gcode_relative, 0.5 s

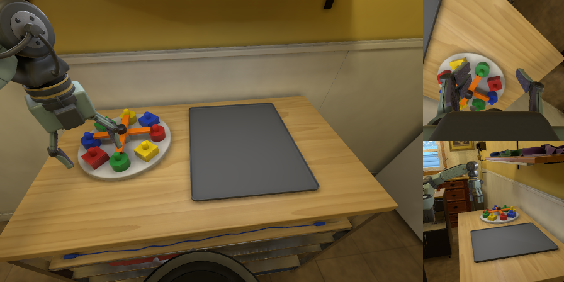R 554 220 1027, 0 0 -100, -56 83 0, 90. Base. Head -7 45. Camera 236 -10 1347, 70 -9 -71, -13 -99 0

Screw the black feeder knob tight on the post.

M2
